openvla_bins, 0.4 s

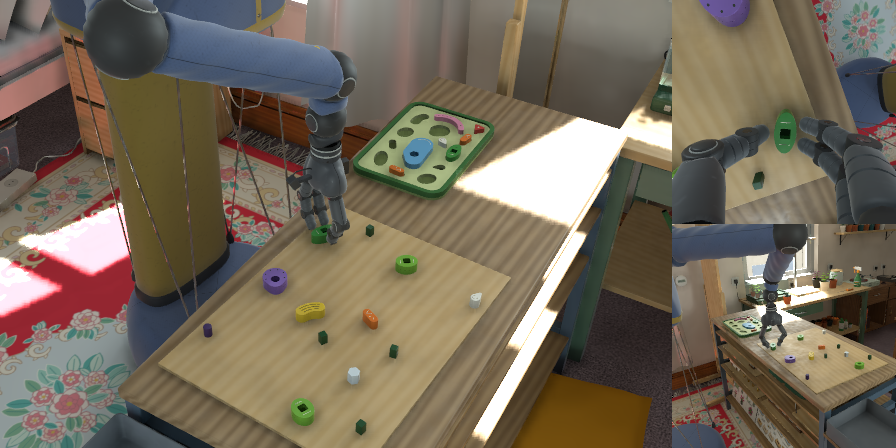R -23 6 1814, -2 78 63, -50 -55 67, 38, tips 0 -31 176, 15 29 178, -15 30 178. Base. Camera 1185, 1 -78 -63

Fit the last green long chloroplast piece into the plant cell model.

128 129 129 128 128 128 54 128 131 128 128 125 128 128 123 128 128 128 128
